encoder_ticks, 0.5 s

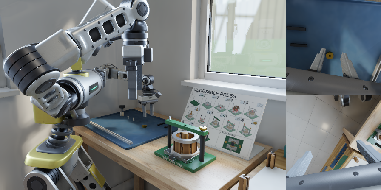R joints 147 62 -107 104 -55 115 -134, 330 -301 404, 0 0 -100, 0 100 0, 110. L joints 86 98 -94 122 -93 83 -29, 297 422 105, 0 -1 -100, -80 -61 0, 38. Torso joints 346. Base. Camera 421 -934 535, -11 97 -22, 99 11 -2
3718,2749,828,3231,1422,3360,528,110,3031,3166,976,3433,985,2989,1718,38,346,0,0,2048

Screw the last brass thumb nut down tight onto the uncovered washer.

3721,2746,824,3229,1423,3360,526,110,3016,3236,877,3389,943,2884,1814,38,345,0,0,2048
